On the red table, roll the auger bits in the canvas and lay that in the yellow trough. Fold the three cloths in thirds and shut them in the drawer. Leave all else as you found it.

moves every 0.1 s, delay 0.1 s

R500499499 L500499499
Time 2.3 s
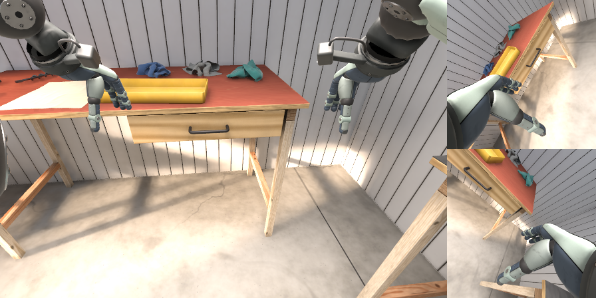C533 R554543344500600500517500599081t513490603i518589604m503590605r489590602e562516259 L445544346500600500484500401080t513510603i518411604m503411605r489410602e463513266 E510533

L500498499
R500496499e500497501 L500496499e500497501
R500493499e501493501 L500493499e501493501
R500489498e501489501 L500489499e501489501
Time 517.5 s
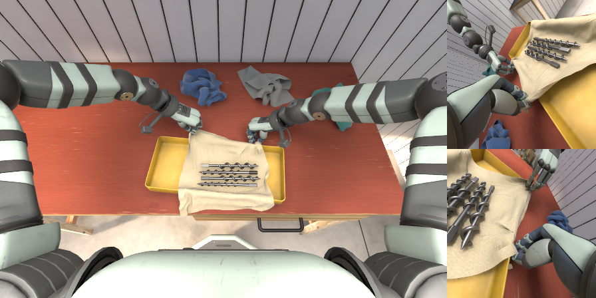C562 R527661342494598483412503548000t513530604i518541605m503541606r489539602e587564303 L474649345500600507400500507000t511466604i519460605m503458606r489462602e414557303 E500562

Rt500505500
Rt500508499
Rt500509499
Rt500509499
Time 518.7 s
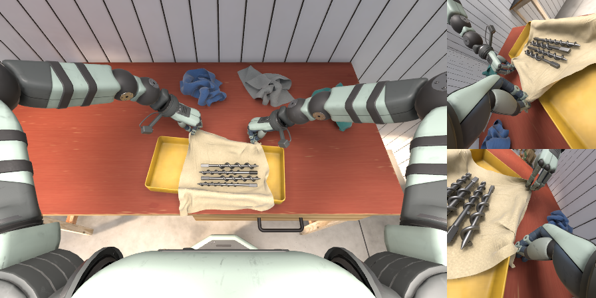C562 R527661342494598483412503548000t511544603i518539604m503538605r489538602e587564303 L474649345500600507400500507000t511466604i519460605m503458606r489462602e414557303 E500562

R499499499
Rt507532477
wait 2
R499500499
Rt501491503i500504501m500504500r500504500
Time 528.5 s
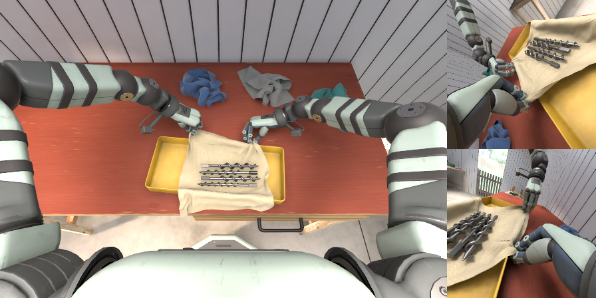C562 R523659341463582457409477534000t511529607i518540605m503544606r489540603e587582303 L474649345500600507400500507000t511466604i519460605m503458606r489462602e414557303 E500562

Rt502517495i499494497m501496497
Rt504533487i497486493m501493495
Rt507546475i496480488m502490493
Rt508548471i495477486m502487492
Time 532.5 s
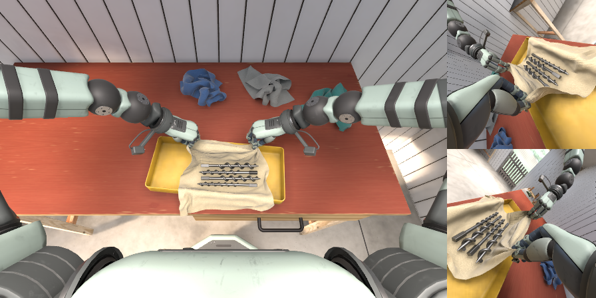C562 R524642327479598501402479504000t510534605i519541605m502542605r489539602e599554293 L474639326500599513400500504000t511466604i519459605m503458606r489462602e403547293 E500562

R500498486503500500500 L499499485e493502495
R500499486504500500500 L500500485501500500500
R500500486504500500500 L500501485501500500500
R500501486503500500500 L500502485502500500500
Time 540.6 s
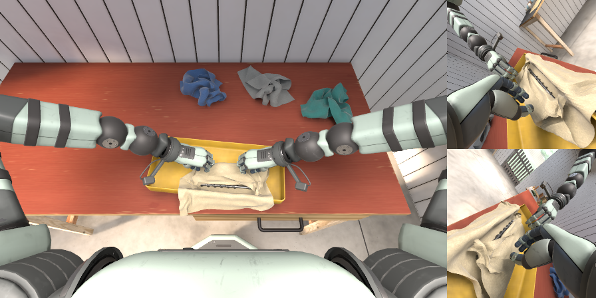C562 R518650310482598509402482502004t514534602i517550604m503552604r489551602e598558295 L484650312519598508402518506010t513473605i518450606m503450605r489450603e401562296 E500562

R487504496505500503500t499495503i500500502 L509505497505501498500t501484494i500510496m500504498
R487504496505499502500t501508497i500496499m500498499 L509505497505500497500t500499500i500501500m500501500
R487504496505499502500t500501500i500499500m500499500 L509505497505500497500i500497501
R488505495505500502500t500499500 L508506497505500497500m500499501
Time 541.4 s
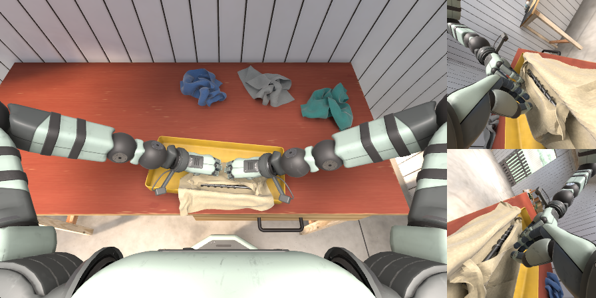C562 R509655308476595521403476499006t513530604i517549605m503549605r489549602e595567299 L490656311524595519403523509005t513470604i518451605m503452605r489451602e403569298 E500562

R500503498
hold
R500500499
hold
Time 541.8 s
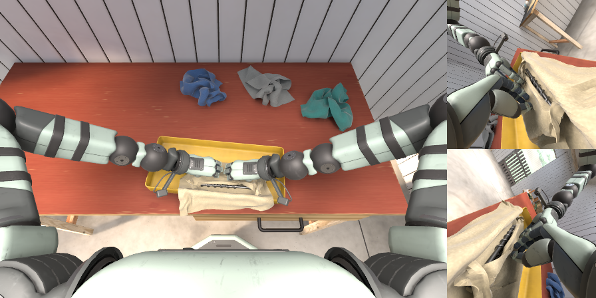C562 R509656308476595521403475499006t513530604i517549605m503549605r489549602e594568299 L490657311524595519403523509005t513470604i518451605m503452605r489451602e403570299 E500562

L500500499
R500500499
L500501499
R500501499
hold
R500501499 L501500500
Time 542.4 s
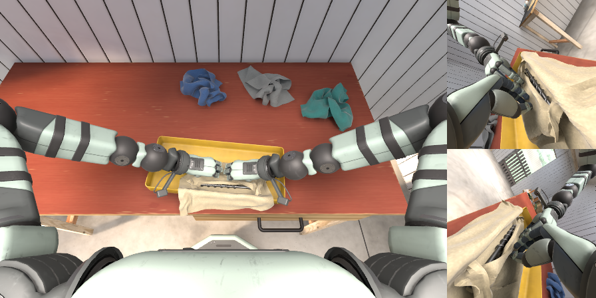C562 R509657308476595521403476499006t513530604i517549605m503549605r489549602e594568300 L490658311524595519403523509005t513470604i518451605m503452605r489451602e403570299 E500562

L501501500
R499501500
hold
L500500499
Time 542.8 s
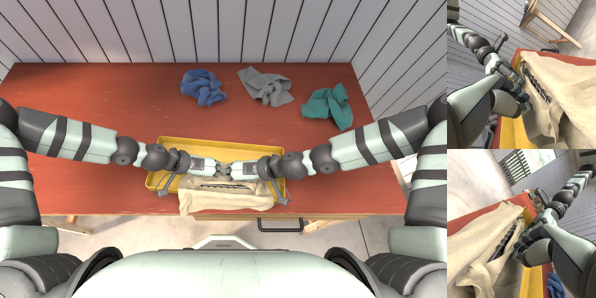C562 R508657308476595521403476499006t513530604i517549605m503549605r489549602e594569300 L491658311524595519403523509005t513470604i518451605m503452605r489451602e404570299 E500562

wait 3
L500500499
R500500499
R500501499 L500501499
R500502499 L501501499
L501501499
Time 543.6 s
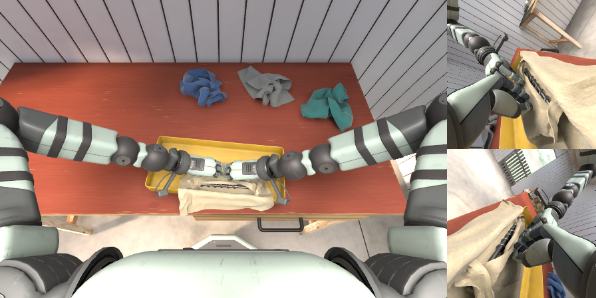C562 R508657308476595521403475499006t513531604i517549605m503549605r489549602e594569300 L491659311524595519403523509005t513470604i518451605m503452605r489451602e404571299 E500562

L500501500
Rt500499501 L500501500
hold
Rt500498501
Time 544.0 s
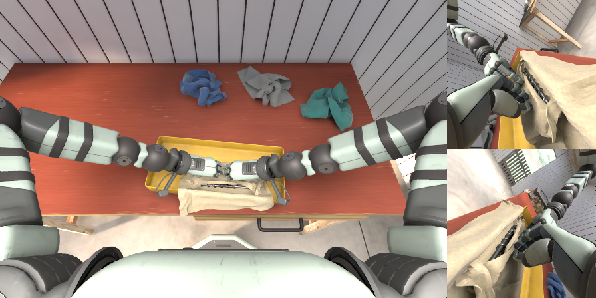C562 R508657308476595521403475499005t512531604i517549605m503549605r489549602e594569300 L491659311524595519403523509005t513470604i518451605m503452605r489451602e404571299 E500562

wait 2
R499502499t501497500 L500500498
R500501497 L500500497
R500501495 L500501495
R500501494t501497501 L500501495
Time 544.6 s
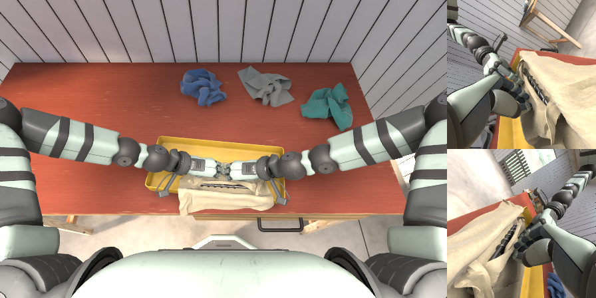C562 R508657308476595521403475499006t512531604i517549605m503549605r489549602e594569300 L491659311524595519403523509005t513470604i518451605m503452605r489451602e404571299 E500562

R500502494 L500501494
R500502494 L500501494
R501502493 L500501494
R501502493 L500502494
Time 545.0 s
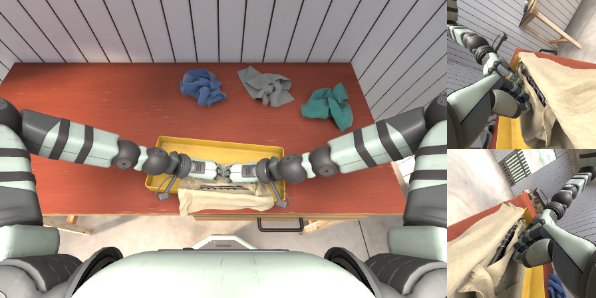C562 R508657306476595521403475499006t511530604i517549605m503549605r489549602e594569300 L491660309524595519403523509005t512470604i518452605m503452605r489451602e404572299 E500562

R500502494t503497501 L500502495
R500502494 L500502495
R500502493t504498501 L500502494m500499500
R501503493 L499502493t501501501
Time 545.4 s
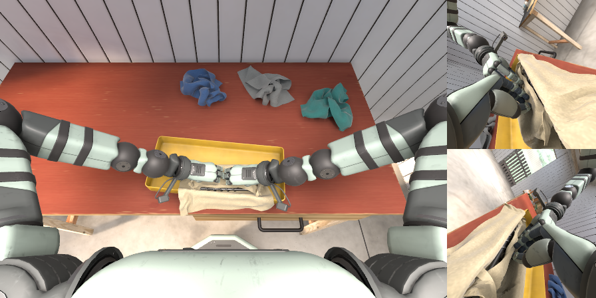C562 R508657304476595521403475499006t511530604i517549605m503548605r489549602e594570300 L491660307525595519403523509005t512469604i517452605m503452605r489451602e404572299 E500562

R501503493t505498501 L499502494500500500500i500498501
R501502493 L500502494t502501501
R500502493 L500502494t502502500
R500502494t505497501 L500501494i501498500
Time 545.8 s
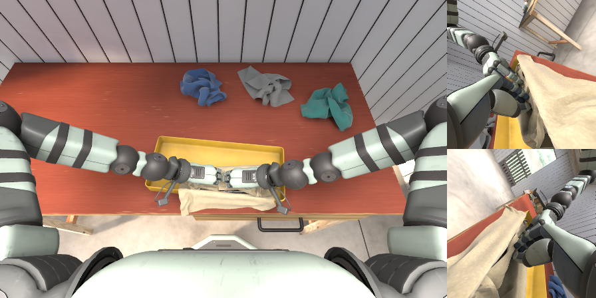C562 R508657302476595521403475499006t512531604i517549605m503549605r489549602e595571300 L491660305525595520403524509005t512469605i517452605m503451605r489451602e403573299 E500562

R500502496t503497501 L500501495t502502500
Lt503502501
Rt498500500
Rt497502499 Lt504502501
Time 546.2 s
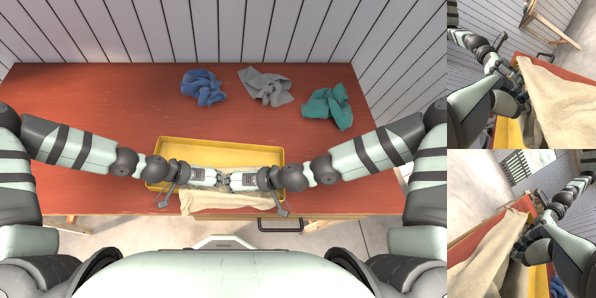C562 R508658301476595521403476499008t516528605i517549605m503549605r489549602e595571299 L491660304525595520403523509006t511470604i518451605m503451605r489451602e403573298 E500562

Rt497502499 Li499500500
Lt504502500i499501500
hold
Li500501500
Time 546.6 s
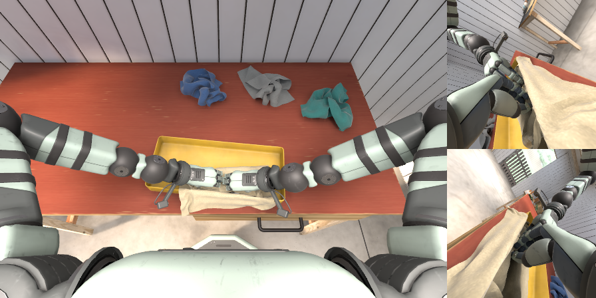C562 R508658301476595521403475499006t513530605i517549605m503549605r489549602e595571299 L491660304525595520403523509006t512470604i517451605m503451605r489451602e403573298 E500562

R500499499t499498500i500501500m500502500r500502500 Lt504503501i500498500m500498500r500498500
R500494499t499495500i500505500m500505500r500505500 L500496497t504508501i500495500m500495500r500495500
R501488499t499492500i500508500m500509500r500508500 L499490497t504512500i500491500m500491500r500492500
R504482500499500499500t500490500i500511500m500513500r500509500 L497483499498500501500t504516500i500489500m500487500r500491500
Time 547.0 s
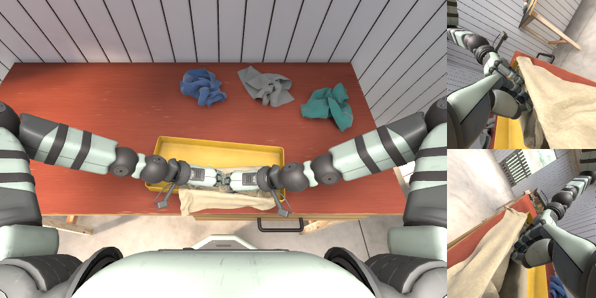C562 R508656301476595521403475499014t513526605i517553605m504551605r489554602e595569299 L491658304524595520403523508016t514476605i517447605m503448605r489446602e402572298 E500562

R508479502497500498500t500489500i500511500m500516500r500510500 L494479501497500502500t501515499i500490500m500485500r500490500
R514482505494500497500m500516500r500508500 L489480503495500503500t498506500i500493500m501485500
R519488507492500496500m500512500 L485486505493500504500t497500500m501489499
R521492508491501495500m500503500r500502500 L483490507491500505500t497497500m501497500
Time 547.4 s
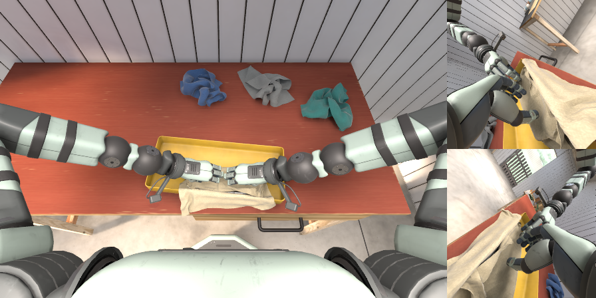C562 R514649303479597514402479500038t512516604i517563605m504569605r489564602e598559296 L487651306521597513402520507041t514487604i517437605m504431605r489437602e400563296 E500562

R522493508491501495500m500496501 L482491507491500506500m500504500
R522494507491500495500m500494501 L482492507492500505500m500506501
R522494507491500495500 L483492507492500505500
R520495506491500495500 L484493506492500505500
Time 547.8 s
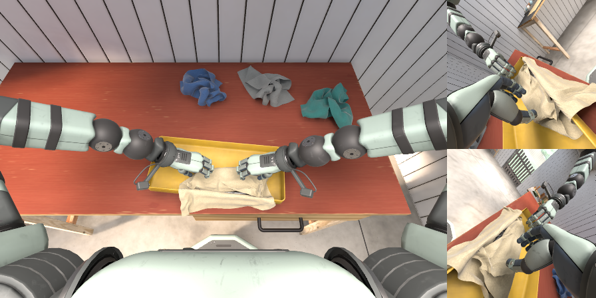C562 R523647305486599501401486503037t512515604i517564605m504565606r489564602e600552292 L479648308514599500401514504037t513485604i517436605m504435605r489436602e399556293 E500562

R518495506492500496500 L486493505493500504500
R514496505494500496500 L488495504494500503500
R510497503496500497500 L491496503496500503500
R506498501 L495498501498500502500
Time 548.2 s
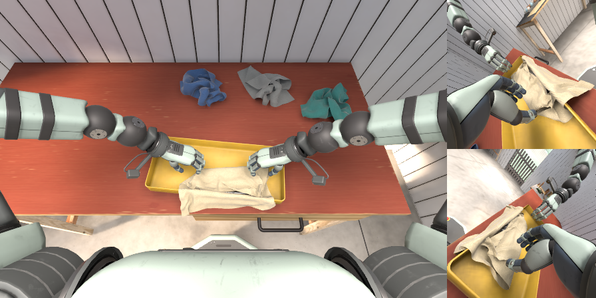C562 R529645308491599492400491505037t512515604i517564605m504564606r489564602e600548290 L474646310509599492400509503036t513485604i517436605m504436605r489436602e400553292 E500562

hold
hold
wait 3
R500500500 L500499500
R500500501 L500499501 B498500500
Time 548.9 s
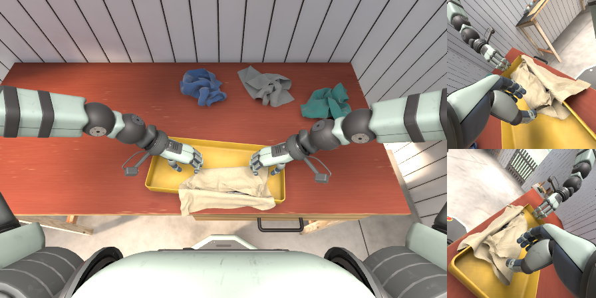C562 R530645308491599492400492505037t512515604i517564605m504564606r489564602e600548290 L473646310508599491400509503036t513485604i517436605m504436605r489436602e400552293 E500562

R500500503 L500499503 B496500500
R500499505 L500500505 B494500500
R500499507 L500500506e502505503 B492500500
R499499509 L500499509 B489500500
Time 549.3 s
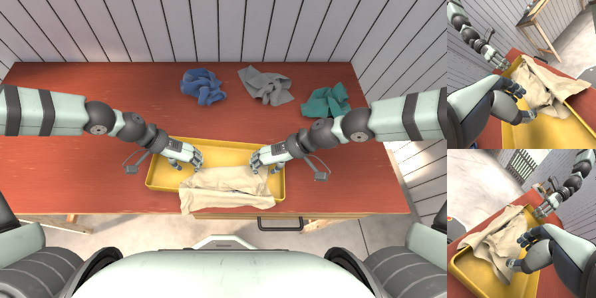C562 R530645310491599492400492505037t512515604i517564605m504564606r489564602e599548290 L473646312508599491400509503036t513485604i517436605m504436605r489436602e400553292 E500562

R499500510 L500499511 B488500499
R500499512 L500499512500500500500 B487500499
R500499514 L500500513 B486500500
R500499515 L500500514 B484500500
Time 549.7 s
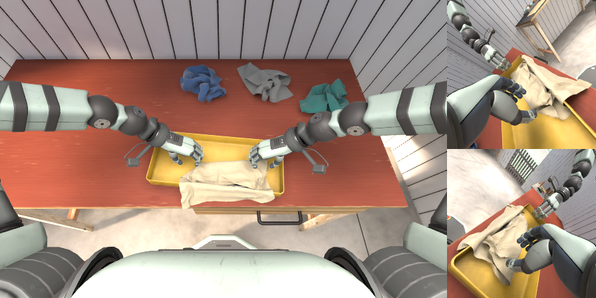C562 R530645315491599492400492505037t512515604i517564605m504564606r489564602e597548292 L473646317508599491400509503036t513485604i517436605m504436605r489436602e402553294 E500562

R500500515e495506506 L500499515 B483500500
R500500515e495506506 L500499515 B483501499
R500499514e494504506 L500499514 B484501499
R499499515e494504506 L500500515 B484500499
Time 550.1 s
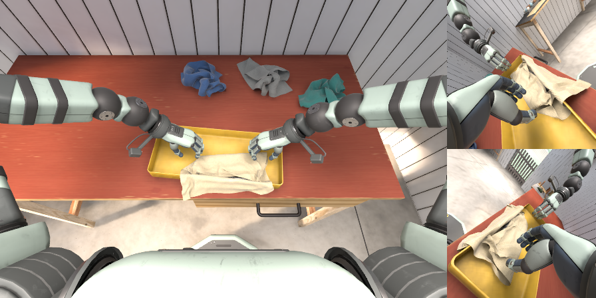C562 R530645322491599492400492505037t512515604i517564605m504564606r489564602e595549294 L473645324508599491400509503036t513485604i517436605m504436605r489436602e404554296 E500562

R499500515 L500500515 B484500500
R500500514 L500499514 B485500500
R500499512 L500499512 B486500500
R499499511 L500499511 B488500500
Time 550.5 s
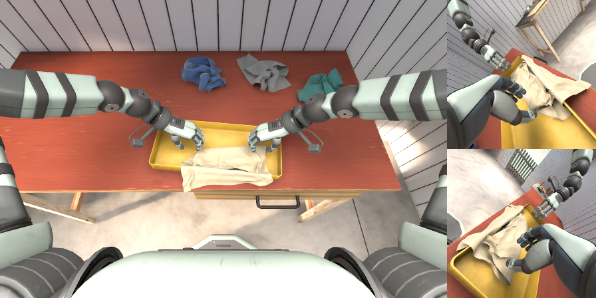C562 R530645328492599492400492505037t512515604i517564605m504564606r489564602e593551296 L473645330509599491400509503036t513485604i517436605m504436605r489436602e407555298 E500562

R500500510 L500500509 B489500500
R500500508 L500500508 B491500500
R500499506 L500500506 B493500500
R500499504 L500499504 B495500500
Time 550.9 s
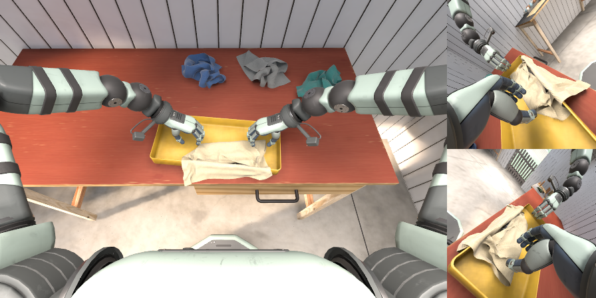C562 R530645332492599492400492505037t512515604i517564605m504564606r489564602e592552298 L473646334508599491400509503036t513485604i517436605m504436605r489436602e409556300 E500562

hold
L500499500
hold
hold
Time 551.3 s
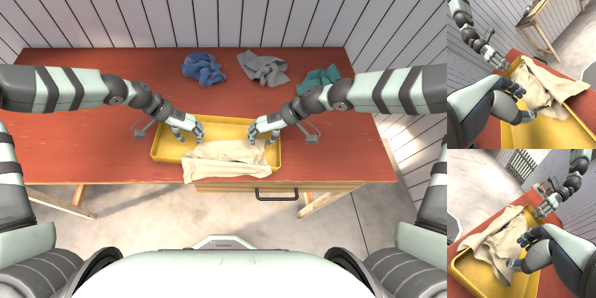C562 R530645333492599492400492505037t512515604i517564605m504564606r489564602e591552298 L473646335508599491400509503036t513485604i517436605m504436605r489436602e409556300 E500562

Rt500499500i500502500
Rt500488501i500515499m500508500r500503500
Rt500472498i500531494m500520498r500516499
Rt499462490i500539487m500536492r500529495
